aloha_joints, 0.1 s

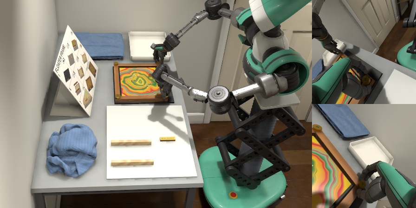R joints 80 67 -90 108 45 -93 117, 482 -380 49, -1 0 -100, 31 -95 0, 31, tips 15 24 125, 24 69 126, 6 70 126, -9 39 61, -21 40 55. L joints 76 10 -78 64 103 -72 -71, 485 -86 48, 0 -1 -100, 44 90 -1, 32, tips 15 -24 124, 24 -70 126, 6 -71 126, -10 -40 61, -21 -39 56. Torso joints 235. Base. Camera 820 1509 1300, -14 -76 -63, -99 12 7
[1.328, 0.177, -1.370, 1.117, 1.790, -1.258, -1.234, 0.33, 0.015, -0.024, 0.124, 0.024, -0.070, 0.126, 0.006, -0.071, 0.126, -0.010, -0.040, 0.061, -0.021, -0.039, 0.056, 1.395, 1.170, -1.578, 1.887, 0.783, -1.626, 2.049, 0.32, 0.015, 0.024, 0.125, 0.024, 0.069, 0.126, 0.006, 0.070, 0.126, -0.009, 0.039, 0.061, -0.021, 0.040, 0.055, 0.235, 0.000, 0.000, 0.000]

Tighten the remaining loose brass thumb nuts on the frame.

[1.324, 0.201, -1.371, 1.158, 1.774, -1.224, -1.172, 0.33, 0.015, -0.024, 0.124, 0.023, -0.069, 0.126, 0.006, -0.071, 0.126, -0.010, -0.039, 0.064, -0.021, -0.039, 0.058, 1.394, 1.188, -1.581, 1.906, 0.767, -1.596, 2.010, 0.32, 0.015, 0.024, 0.125, 0.024, 0.070, 0.126, 0.006, 0.070, 0.126, -0.010, 0.040, 0.063, -0.021, 0.040, 0.058, 0.235, 0.000, 0.000, 0.000]
